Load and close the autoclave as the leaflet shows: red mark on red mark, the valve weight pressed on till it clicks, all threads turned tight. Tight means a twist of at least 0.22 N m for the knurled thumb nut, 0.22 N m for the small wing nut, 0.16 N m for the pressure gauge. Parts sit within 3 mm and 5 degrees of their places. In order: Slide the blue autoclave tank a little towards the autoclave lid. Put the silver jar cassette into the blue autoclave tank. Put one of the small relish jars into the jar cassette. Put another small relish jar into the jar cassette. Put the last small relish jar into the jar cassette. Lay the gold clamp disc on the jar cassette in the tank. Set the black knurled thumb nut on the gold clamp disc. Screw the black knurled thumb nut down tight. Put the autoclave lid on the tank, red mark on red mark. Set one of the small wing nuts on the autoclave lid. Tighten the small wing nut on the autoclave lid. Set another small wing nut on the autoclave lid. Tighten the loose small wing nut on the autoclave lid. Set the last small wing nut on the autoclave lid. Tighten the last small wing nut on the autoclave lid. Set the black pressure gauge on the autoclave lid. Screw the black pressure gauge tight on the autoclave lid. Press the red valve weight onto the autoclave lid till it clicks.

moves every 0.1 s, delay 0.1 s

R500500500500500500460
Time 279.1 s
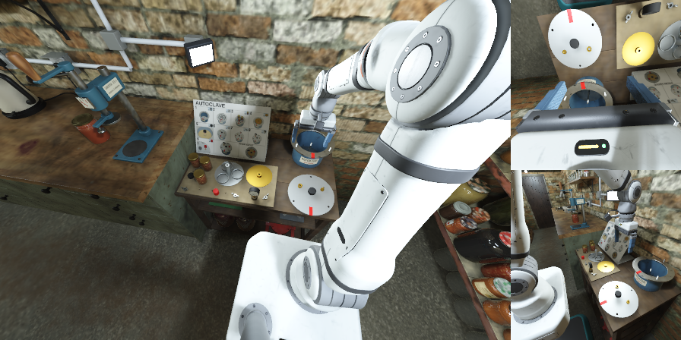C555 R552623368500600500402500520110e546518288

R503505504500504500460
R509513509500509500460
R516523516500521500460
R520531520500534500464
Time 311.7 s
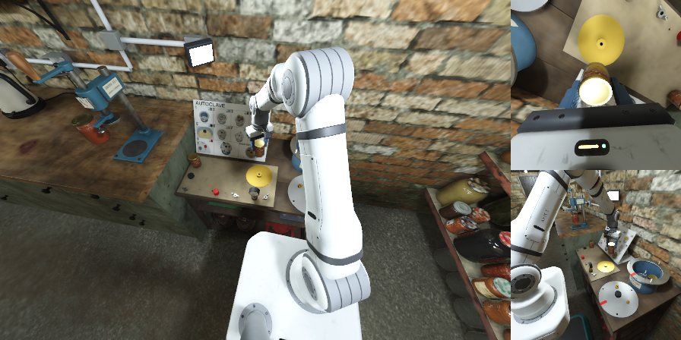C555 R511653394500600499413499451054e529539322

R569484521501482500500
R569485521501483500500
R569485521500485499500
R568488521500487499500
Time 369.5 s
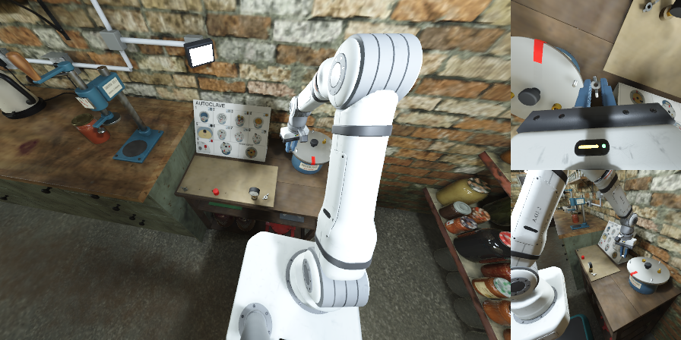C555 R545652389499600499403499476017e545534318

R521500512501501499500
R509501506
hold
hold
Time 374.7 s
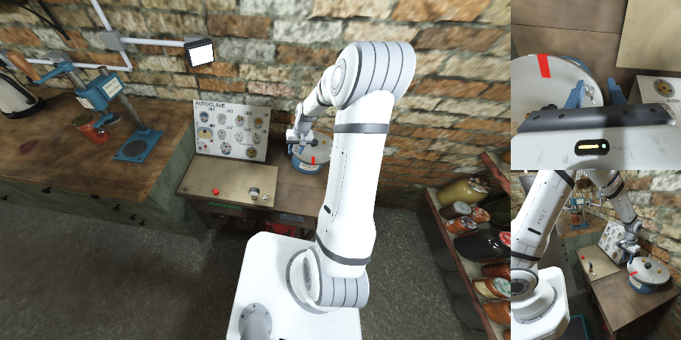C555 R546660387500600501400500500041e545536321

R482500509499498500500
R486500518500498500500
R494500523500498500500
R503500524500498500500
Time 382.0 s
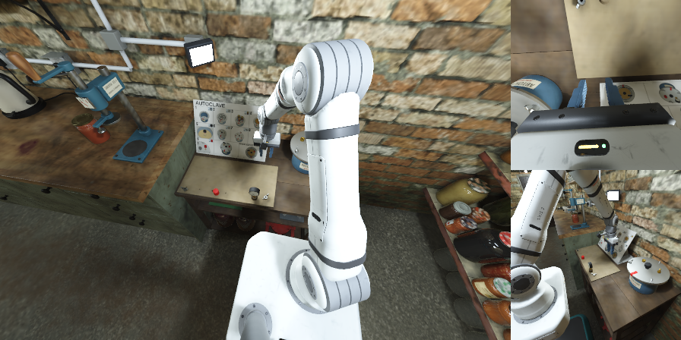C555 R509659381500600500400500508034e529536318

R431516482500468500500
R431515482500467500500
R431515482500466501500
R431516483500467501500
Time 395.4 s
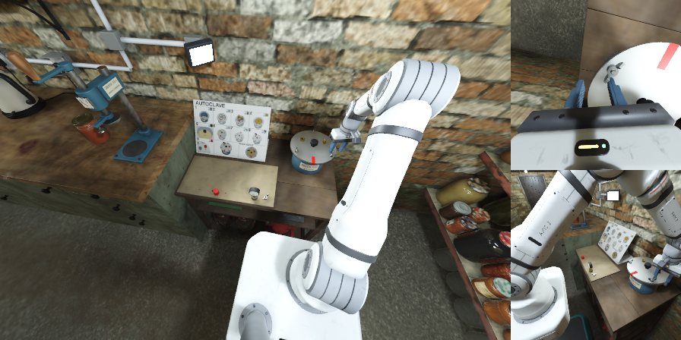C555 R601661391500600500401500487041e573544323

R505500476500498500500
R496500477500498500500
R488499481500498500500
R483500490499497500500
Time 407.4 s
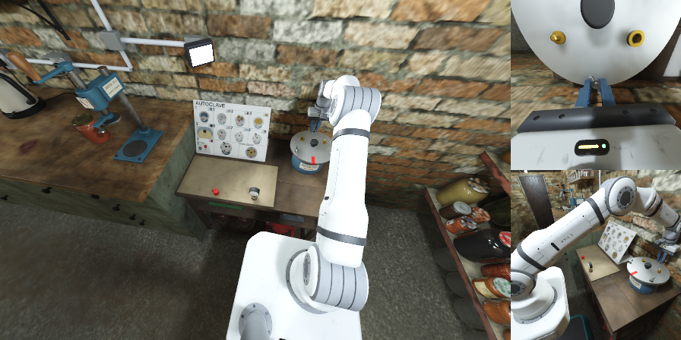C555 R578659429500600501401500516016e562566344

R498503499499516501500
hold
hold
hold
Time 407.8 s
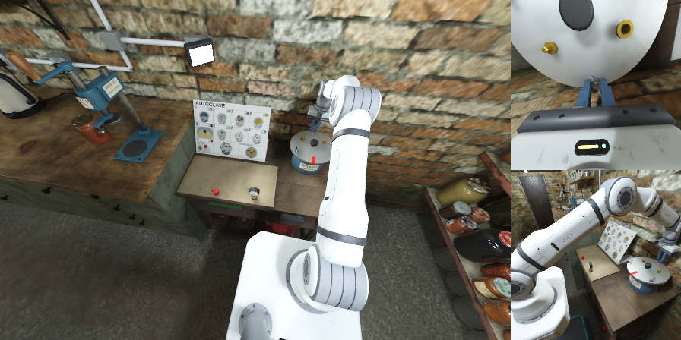C555 R578659429500600500404500530016e562567344

R498503499500500500525
hold
hold
hold
hold
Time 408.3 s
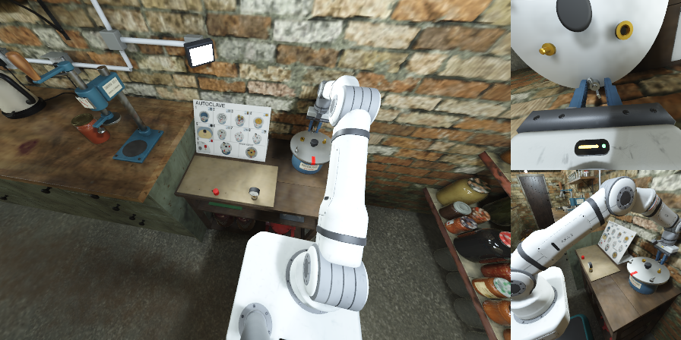C555 R578660428500600500404500530039e561567344

hold
R496499496
R489498489502498500500
R482497487503497499500
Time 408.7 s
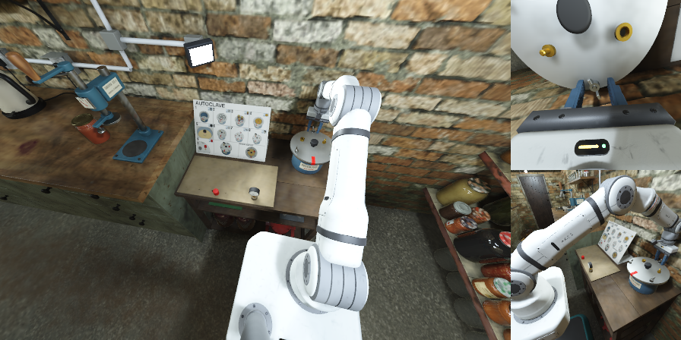C555 R576660426500600501404500529041e560564342

R479498491504496499500
R480500500503496499500
R483500509503496499500
R489500517503496499500
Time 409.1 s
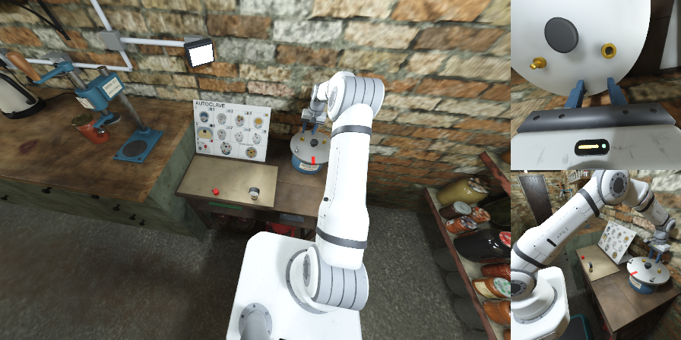C555 R569660425502600505403500524041e557559340

R496500523504496500500
R504500523503496500500
R511500520502496500500
R516500512501496500500
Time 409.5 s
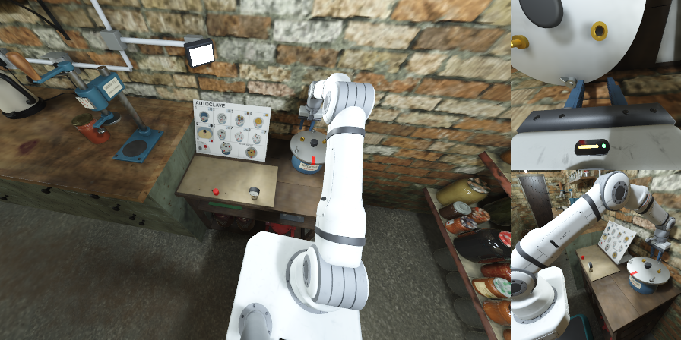C555 R569660434502600509402500518040e557565344

R519501503500496500500
R518500493500496500500
R516500485500496500500
R509500478500496500500
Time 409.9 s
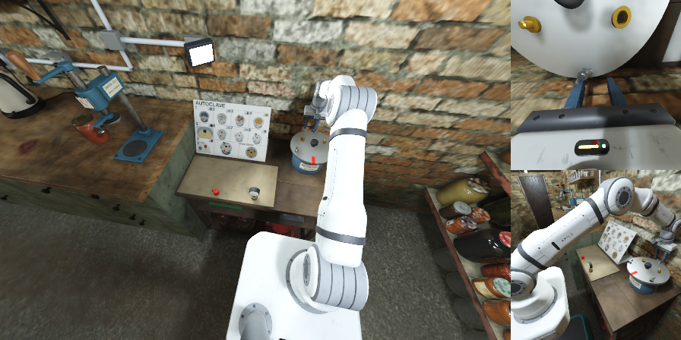C555 R576660433501600510401500513040e560565343

R501499474500496500500
R493500475500497500500
R486499481500497500500
R482500491500496499500
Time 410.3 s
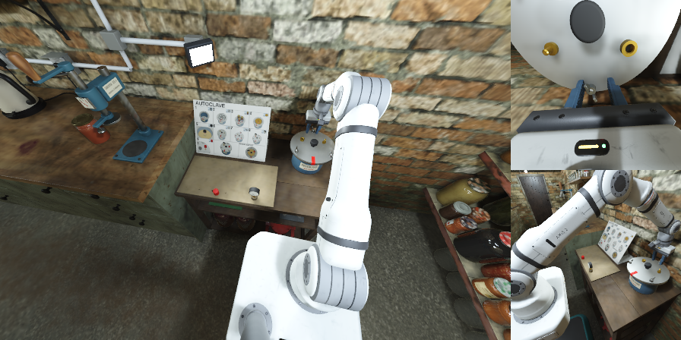C555 R574660424500599510400499508041e559557338

R481500501500496499500
R482500509499496500500
R486500518499496501500
R495501522500496501500
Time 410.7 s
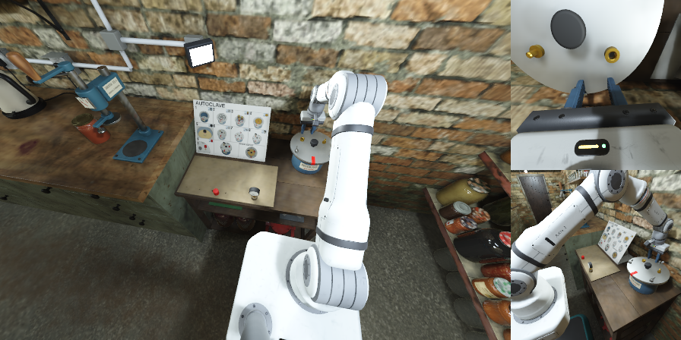C555 R568660427500600509400500503041e556559340

R503500524501496500500
R511500519501496500500
R516500512500496500500
R519500501500496500500
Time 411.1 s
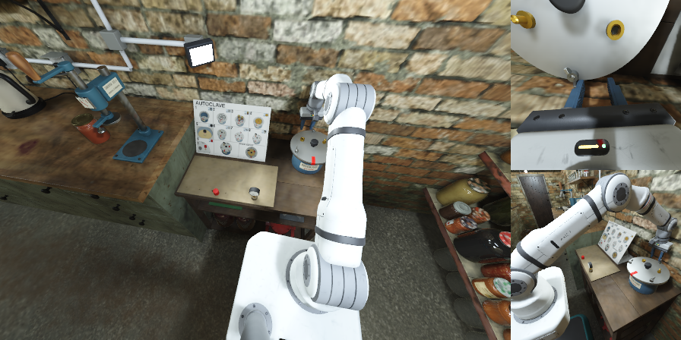C555 R571660434500600509400500497040e558566344

R519500492500496500500
R516500483501496500500
R509500477500496500500
R501500474500497500500
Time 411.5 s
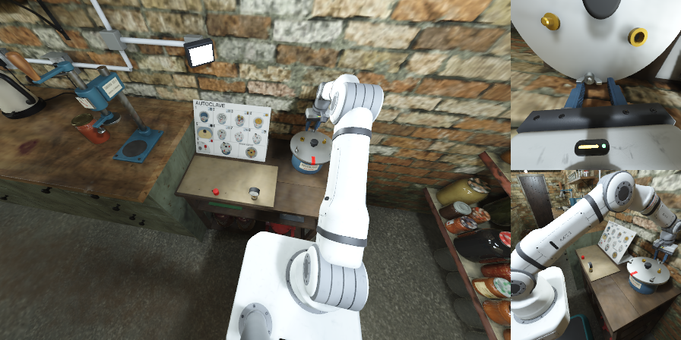C555 R576660429499599510400500492040e561562341

R494499476500497500500
R487499483500496500500
R481499492500496500500
R481500502499496500500
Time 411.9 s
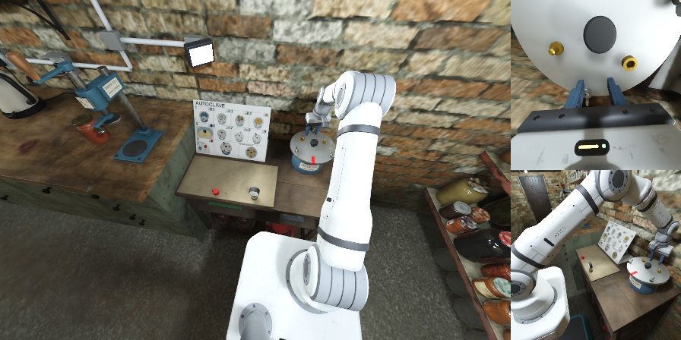C555 R573660422499599510401500487041e560556338

R482500511500496500500
R487501519500496500500
R494501523500496500500
R503500523500496500500
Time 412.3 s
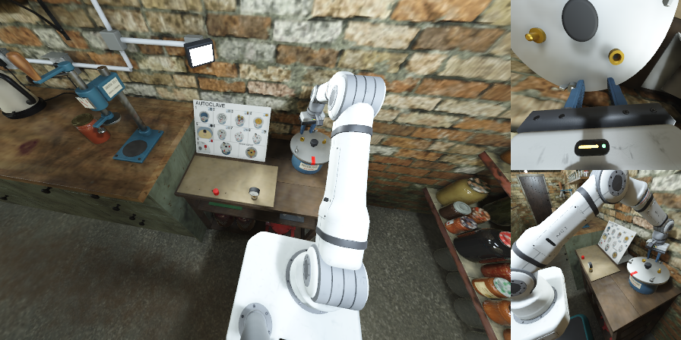C555 R567660428498600509402500482040e557560341

R511500518500496500500
R517500509500496500500
R519500500501496500500
R519500491501496500500
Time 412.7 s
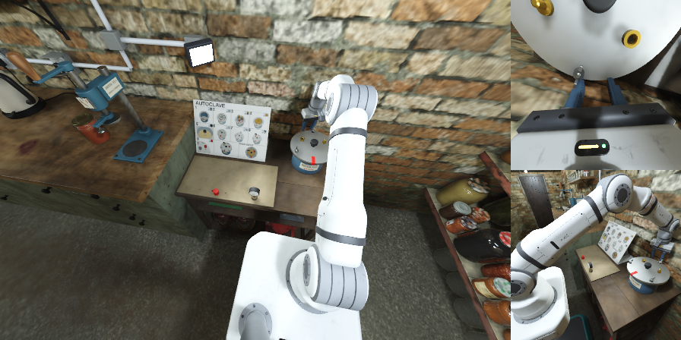C555 R572661432498600509403500476040e560565343

R516500482500496500500
R510500477500497500500
R503500474500497500500
R494499478500496500500
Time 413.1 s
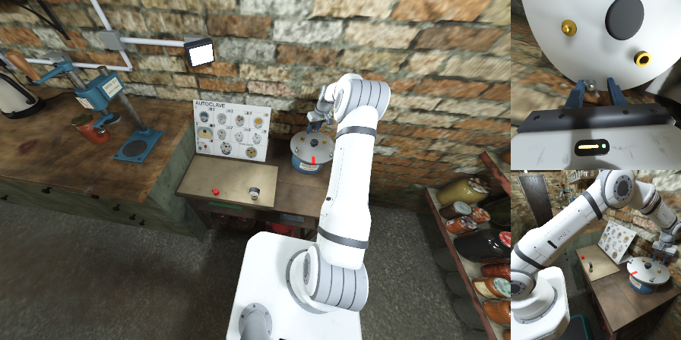C555 R577661425497599510404500472041e562559339

R486499485500496500500
R482500494500496500500
R480500502499496500500
R482500511499496500500
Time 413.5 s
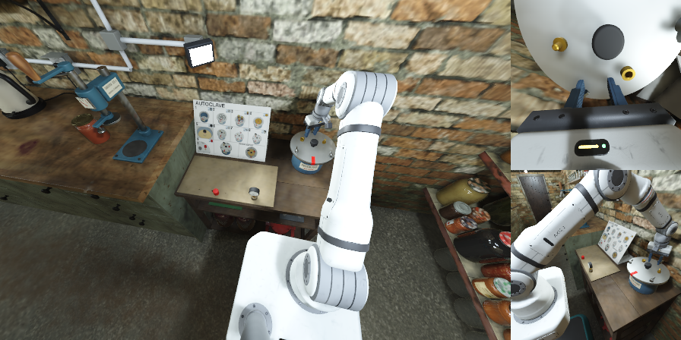C555 R571661421497599509406500466041e559556337

R486500520500496500500
R494500523500496501500
R502500522500496501500
R511501516500497500500
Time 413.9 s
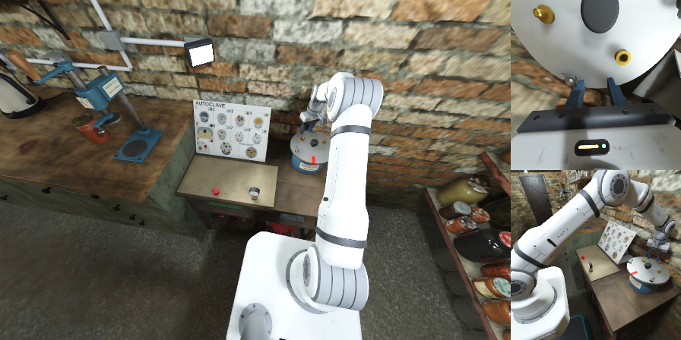C555 R568661429496600508408499461040e558562342

R517500508501496500500
R520500500501496500500
R521500490501496500500
R516500487500497500500
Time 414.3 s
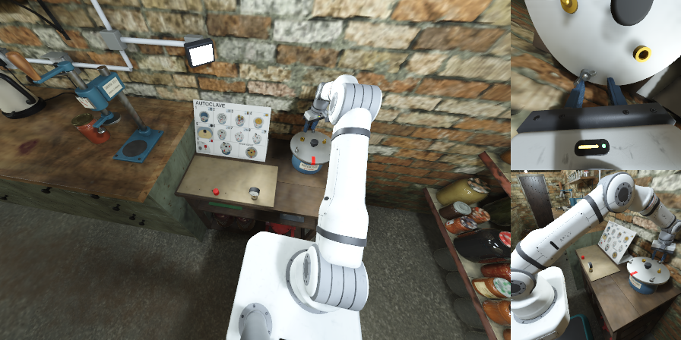C555 R574661430495599509410500457040e561564342

R509500491
hold
hold
hold
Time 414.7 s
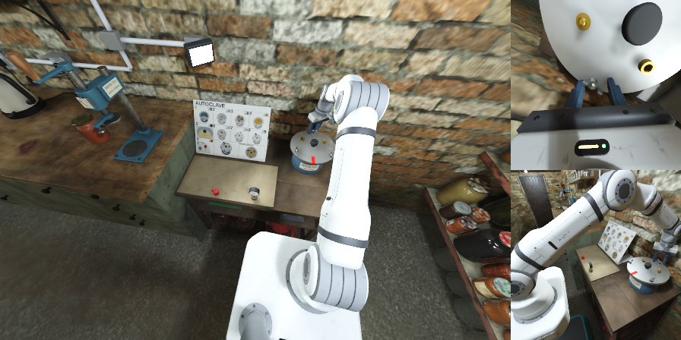C555 R577661428495599509411499455041e563562341

R503500500495512498460
R505501501490524496500
R503502502491531497500
R500502500496532499500
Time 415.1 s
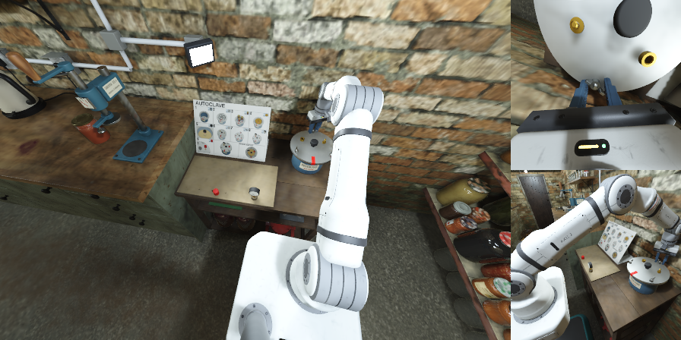C555 R578661428500600500402500480020e562567344

R500500499500532500500
R499500499500532500500
R499500499500532500500
R499500499500530500500
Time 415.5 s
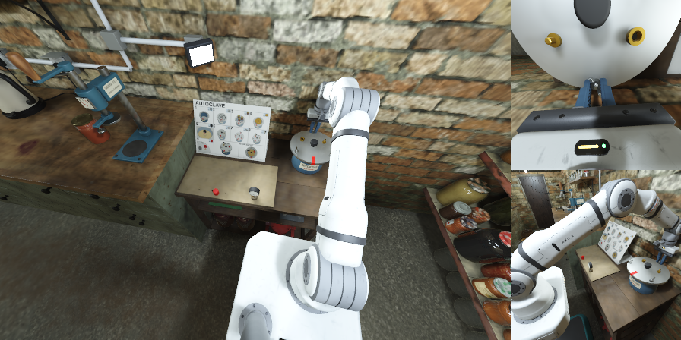C555 R578662428500600500403500523016e562568344

R499500500500521500500
hold
hold
hold
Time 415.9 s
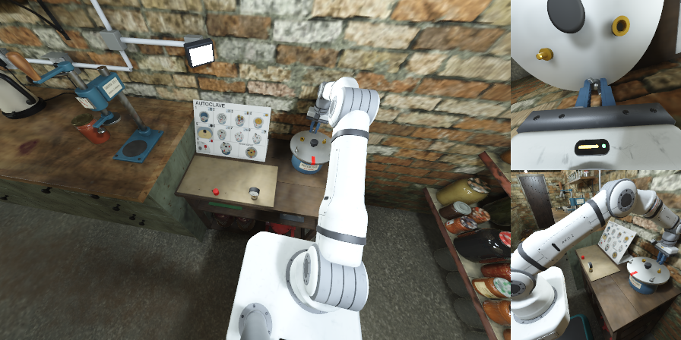C555 R578662428500600499408500539016e562568344

R499498500500502500529
R499496500
R499489499
R496482496501502500500
R486476485500506500500
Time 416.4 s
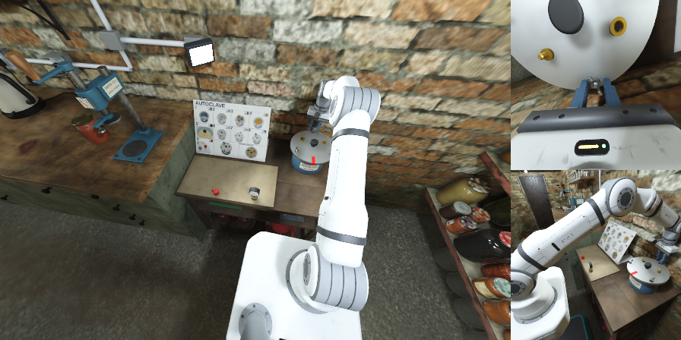C555 R578658428500600500409500541036e561565343

R474474473500511500500
R461478460500516500500
R453487451500520500500
R448497446500524500500
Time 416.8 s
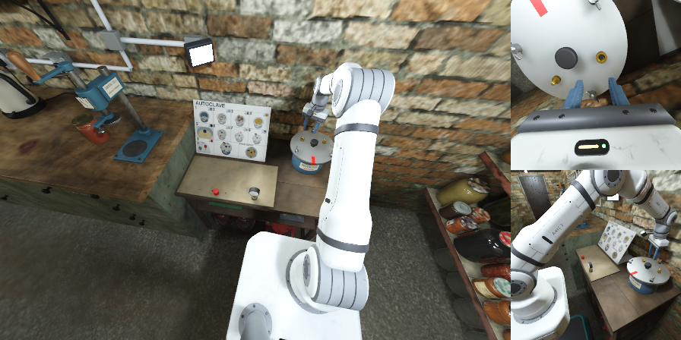C555 R564650414500600500419500558045e554548332

R447502446500527500500
R448506445499529501500
R448508446499530501500
R448510446499530500500
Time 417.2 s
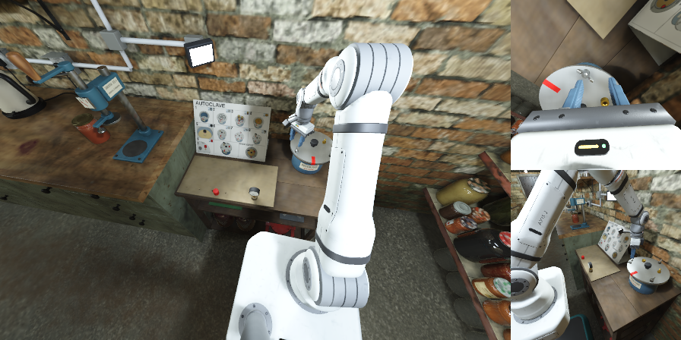C555 R544652392500600500447500585045e544535319

R448510447500530500500
R448511447500530501500
R449511447500529501500
R449512447499527500500
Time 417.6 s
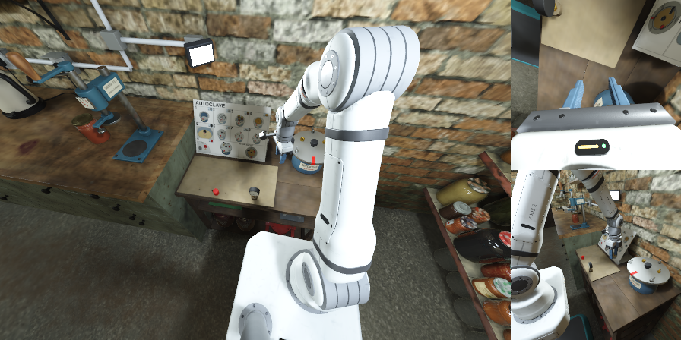C555 R523657370500600501485499599045e534529309

R449514448499524500500
R451518450499520501500
R455520454500516501500
R467521465500510501500
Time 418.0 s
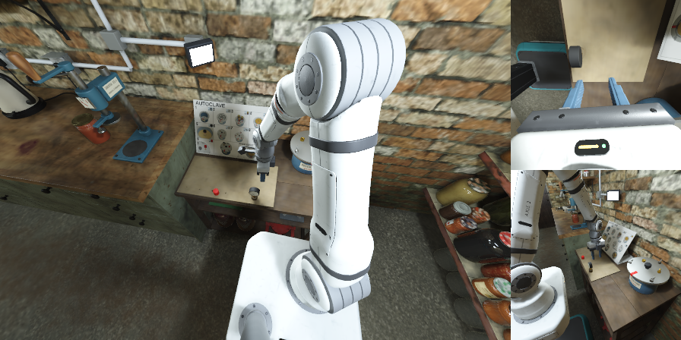C555 R504663350500600500513500599045e524527304

R479520478
R491513491
hold
R499500500
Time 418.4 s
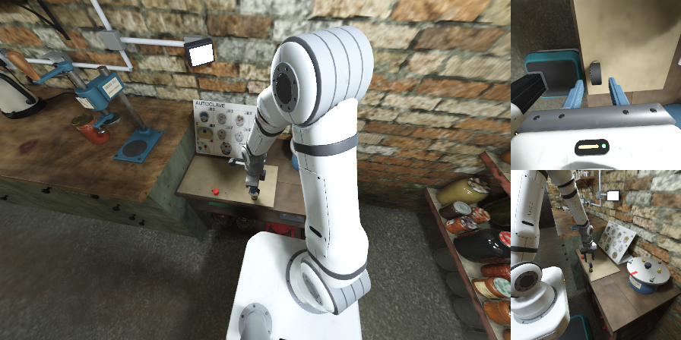C555 R499669344500600500517500599045e520529304

hold
hold
hold
R501508501
R501517501
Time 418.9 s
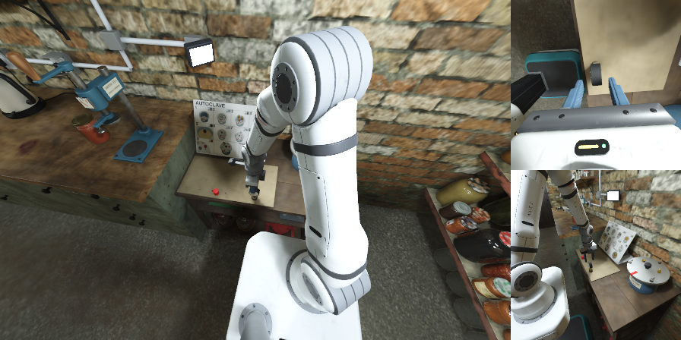C555 R498669344500600500517500599045e519530305

R501527501
R500529500
R500525500
R500518500
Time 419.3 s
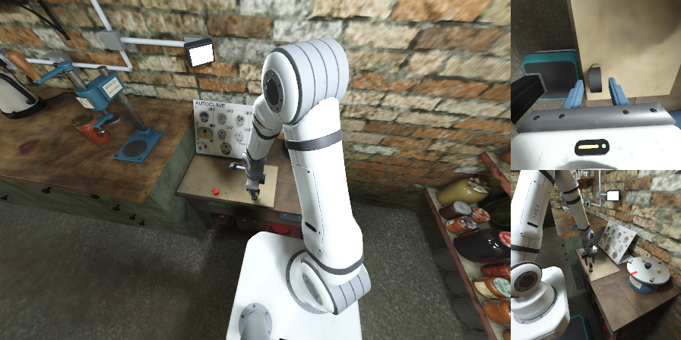C555 R499679345500600500517500599045e515536313

R501509500
hold
hold
hold
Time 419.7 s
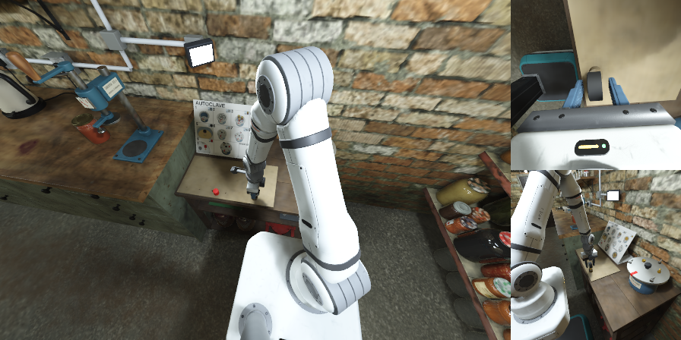C555 R499683345500600500517500599045e515538315

R500500500500500500460
R500500500500500500460
R500500500500500500460
R500500500500500500462
hold
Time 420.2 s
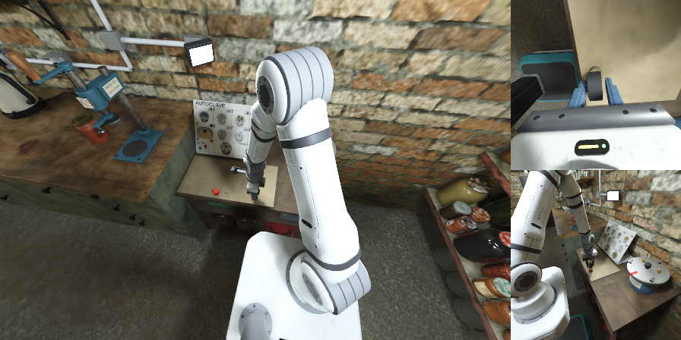C555 R499683345500600500517500599029e515538315

hold
R500498500
R500489500
R501477501
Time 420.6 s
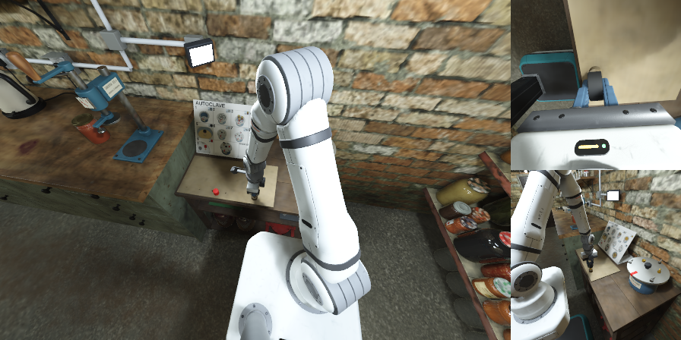C555 R499682345500600500517500599021e515538315

R508459509
R516448518
R528446531
R537452540
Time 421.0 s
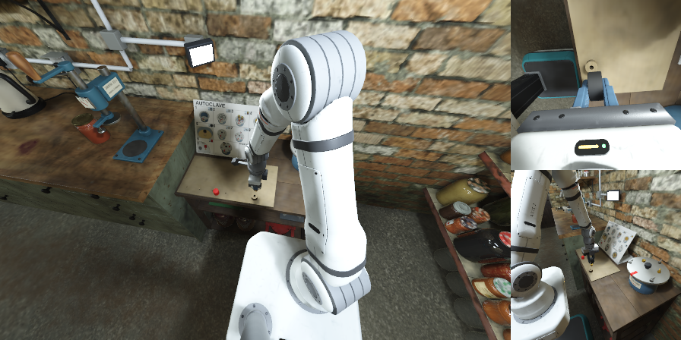C555 R502669348499600500517500599021e522530306

R543460547
R546466550500500499500
R548472552
R549476554
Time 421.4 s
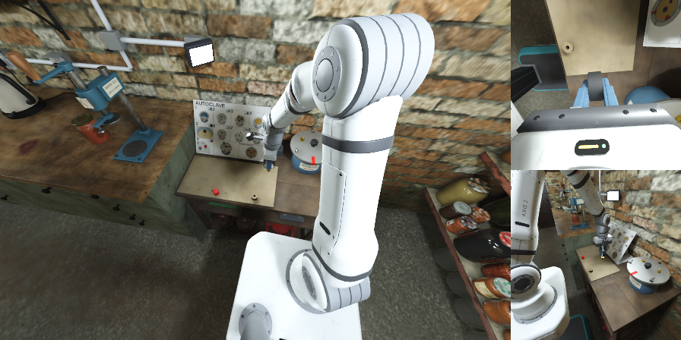C555 R517652365499600500517500599021e533526304

R550479555
R550481554
R550483554
R550487554
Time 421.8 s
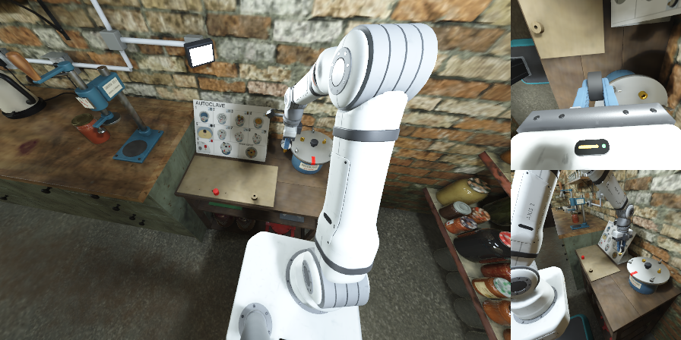C555 R540642390500600500517500599021e544532315

R549494553
R544503548
R531513534
R517519519
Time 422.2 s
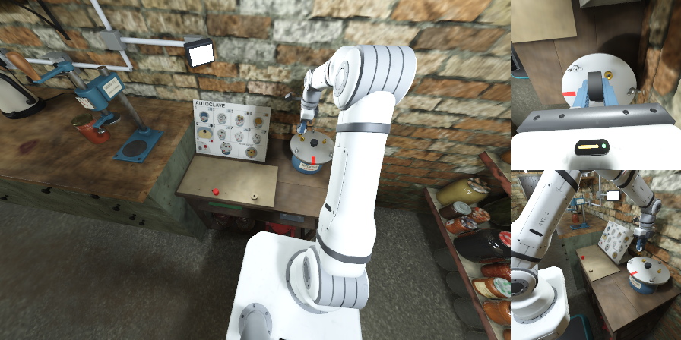C555 R558640410500600499517501599021e551543328

R506514507
hold
hold
hold
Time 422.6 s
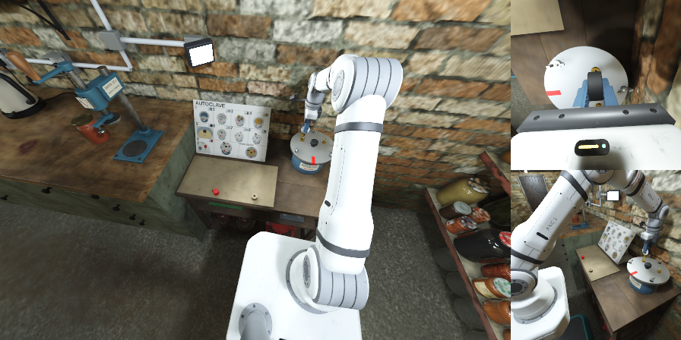C555 R561645413500600500517500599021e552546330

hold
R501506499
R502512498
R502515498
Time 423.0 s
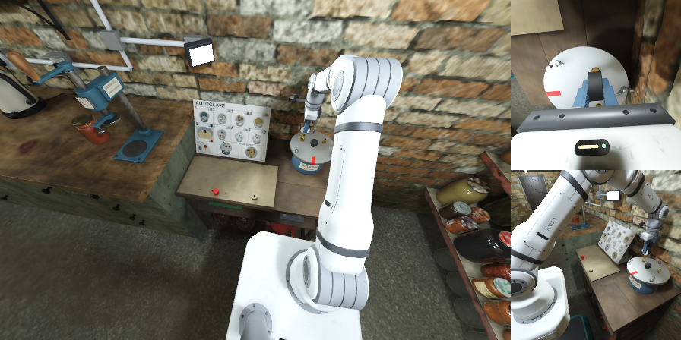C555 R561647413500600500517500599021e553546331

R500512499500502500500
R499507500500511500500
R500503500500521500500
R500502500500528500500
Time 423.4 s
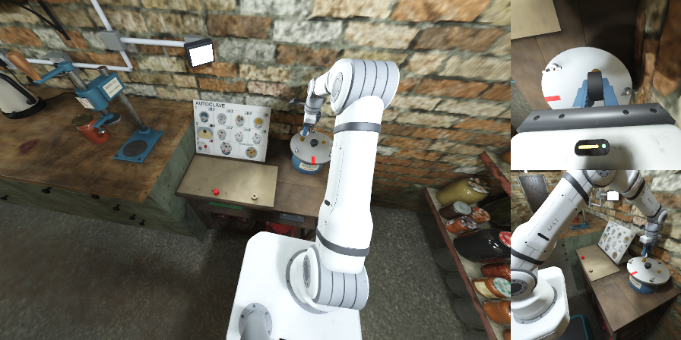C555 R561650413500600500530500595021e553547332

R500502500500528500500
R500502500500519500500
hold
hold
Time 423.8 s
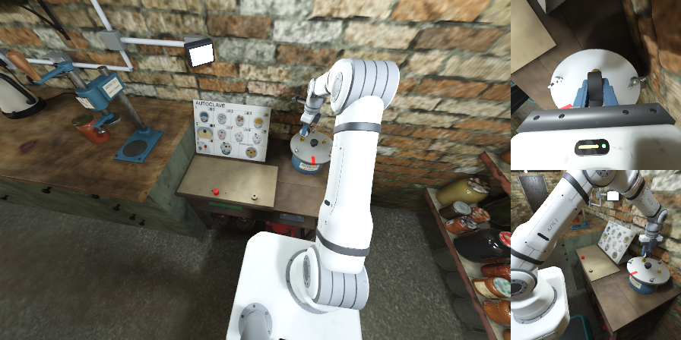C555 R561650413500600500554500584021e553547332

hold
R500503500500500500535
hold
hold
hold
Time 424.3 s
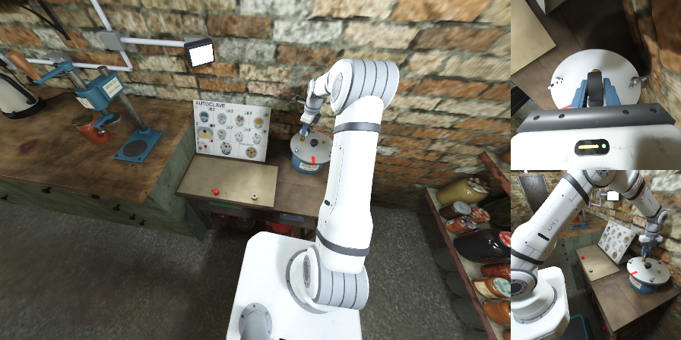C555 R561651413500600500554500584036e553548332

hold
hold
hold
hold
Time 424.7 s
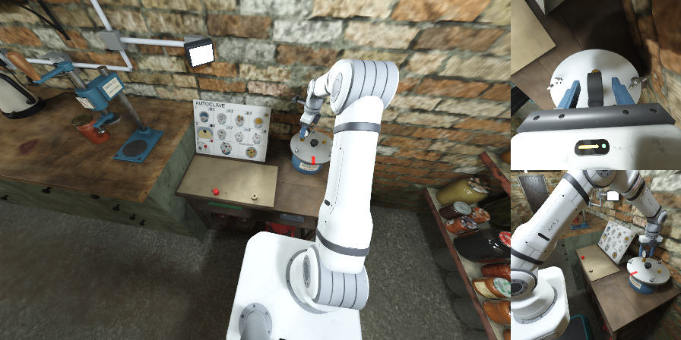C555 R561651413500600500554500584056e553548332

R497495506500499500500
R491488517500497500500
R489486525500495500500
R493492527500494500500
R503498524500494500500
